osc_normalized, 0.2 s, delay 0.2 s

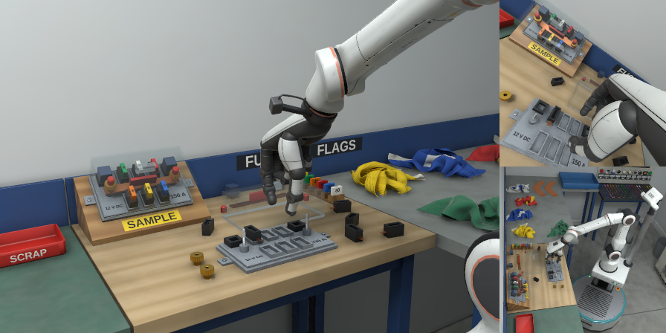R 370 -395 95, 4 5 -100, 57 -82 -2, 30, tips 21 31 176, 22 102 178, 9 61 105, -14 57 94, -30 56 84. Base. Camera 310 536 415, 13 -96 -26, -99 -12 -2

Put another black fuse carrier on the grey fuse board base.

[-0.280, -0.079, -0.034, 0.011, -0.070, -0.043, 0.56, 0.000, 0.000, 0.000, 0.000, 0.000, 0.000, 0.000, 0.000, 0.000, 0.000, 0.000, 0.000, 0.000, 0.000, 0.000, 0.000, 0.000, 0.000]
